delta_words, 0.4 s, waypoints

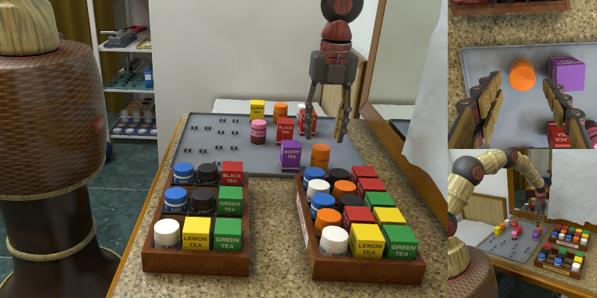R 236 354 826, 0 100 0, -100 0 5, 55. Base. Camera 459, 1 44 90, 100 -2 0

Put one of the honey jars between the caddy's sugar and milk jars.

R left 1 down 35 near 1 tipaway 0 close 18 B500500500
